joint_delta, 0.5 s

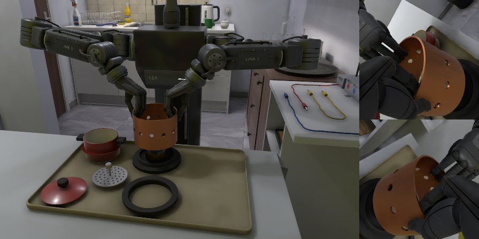R joints 111 47 -106 125 99 -42 -19, 422 -45 160, 24 0 -97, -1 100 0, 0, tips 13 33 104, 17 42 104, 4 42 105, -11 44 102, -23 47 92. L joints 100 54 -93 126 98 -51 -24, 422 79 160, 24 0 -97, 1 100 0, 0, tips 13 -33 104, 17 -42 105, 3 -42 104, -12 -44 103, -24 -46 92. Torso joints 597. Base. Camera 1182 211 503, -90 -14 -41, -16 99 0

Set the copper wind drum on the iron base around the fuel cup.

R460498471509420540533500t506537474i499482489m501489493r502492496l500497499 L459503474508434534519500t505461474i498521487m502509495r502509496l500503499 B500500500
